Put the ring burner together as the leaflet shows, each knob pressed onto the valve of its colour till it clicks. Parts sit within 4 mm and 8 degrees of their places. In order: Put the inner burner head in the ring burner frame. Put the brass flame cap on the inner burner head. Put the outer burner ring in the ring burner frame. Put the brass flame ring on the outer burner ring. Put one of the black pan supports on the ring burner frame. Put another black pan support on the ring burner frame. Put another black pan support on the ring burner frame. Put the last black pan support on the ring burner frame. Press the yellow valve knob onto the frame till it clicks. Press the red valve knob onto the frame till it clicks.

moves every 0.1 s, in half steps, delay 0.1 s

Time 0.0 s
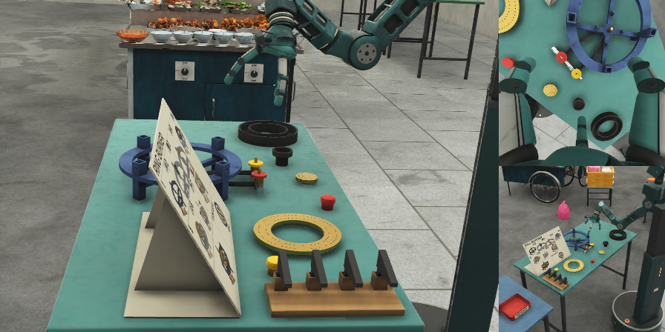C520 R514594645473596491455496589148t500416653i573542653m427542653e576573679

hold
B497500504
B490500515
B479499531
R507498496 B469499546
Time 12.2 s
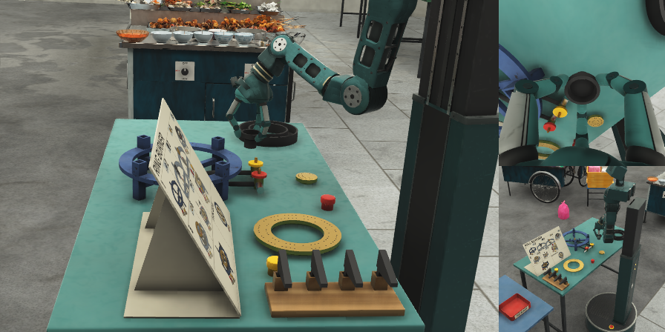C520 R503630678497600502599503517049t500468652i529516652m472516652e568590639

R393456468506478506500
R400466447504476501500
R413478426500474500500
R428488408499474499500
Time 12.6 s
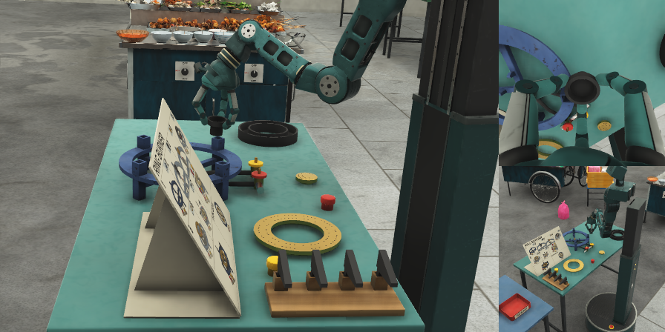C520 R479622668495600505593503535049t500468652i529516652m472516652e554585642

R444496395496474496500
R461504392494476494500
R471508397494478494500
R479512411496482496500
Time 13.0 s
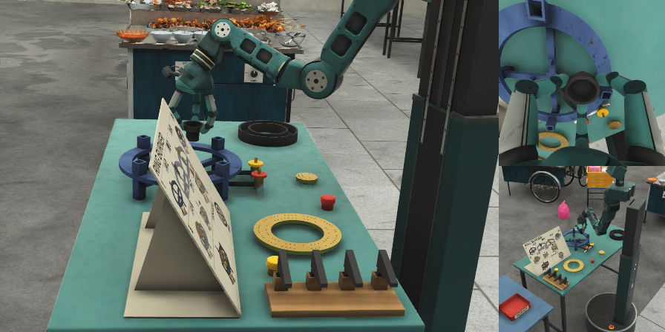C520 R470623647498600501586501551049t500468652i529516652m472516652e547583637

R485514428497486497500
R490514450499490499500
R493510467500492500500
R499504484
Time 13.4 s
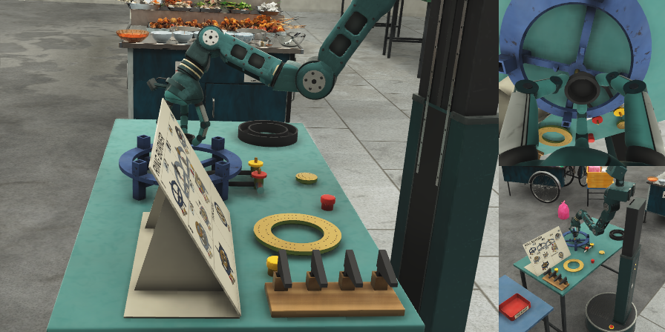C520 R467626635500600500581500558049t500468652i529516652m472516652e545582633

hold
hold
hold
hold
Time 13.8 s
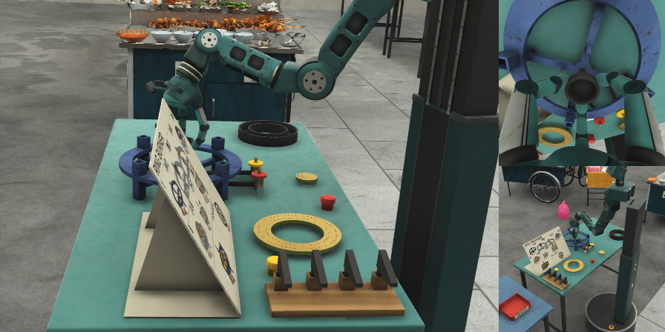C520 R467626634500600500581500558049t500468652i529516652m472516652e545582633

hold
R500500500
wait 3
R499506501
R496514501
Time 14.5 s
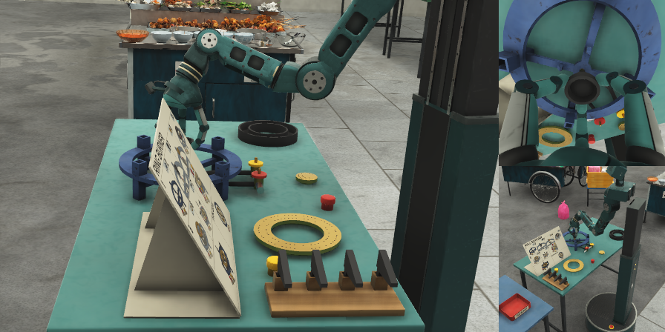C520 R467627634500600500581500558049t500468652i529516652m472516652e545582633

R497518503
R499516501
R500520500
R501524499
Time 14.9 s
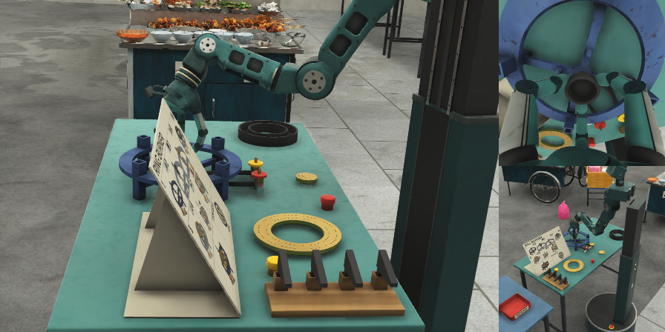C520 R466630635500600500581500558049t500468652i529516652m472516652e545583633

R501522499
R500516500
R500508500
hold
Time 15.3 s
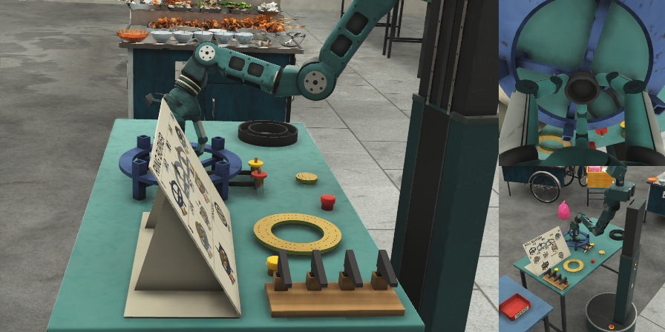C520 R466635635500600500581500558049t500468652i529516652m472516652e545583633

hold
Rt500518493i476486489m523486489
Rt500506498i492495497m508495497
Rt500499500i501500500m499500500
Rt500499500
Rt500499500i501501500m499501500
Rt500499500i501501500m499501500
Rt500496500i504502500m496502500
Rt500495500m496502500
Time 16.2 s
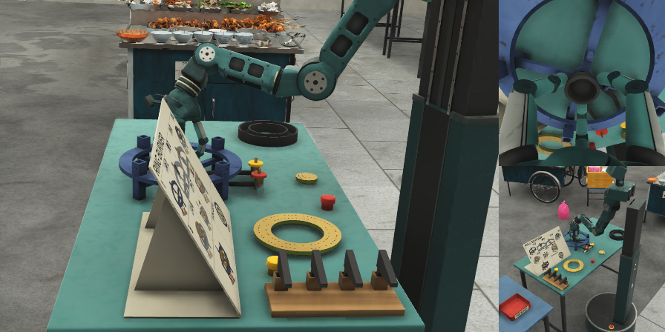C520 R466634635500600500581500558055t500465652i531518652m469518652e545583633

hold
hold
hold
hold
R501484504
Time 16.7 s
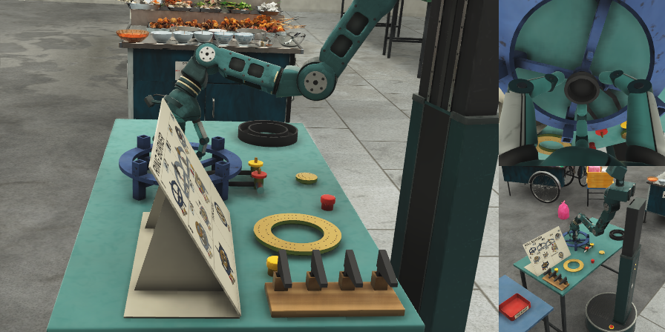C520 R466635635500600500581500558063t500460652i534520652m466520652e545583633

R506468511503498500500t500496500i503502500m497502500
R522462537513496501500t500494500i506503500m495503500
R545466565520492503500
R567470582523494500500
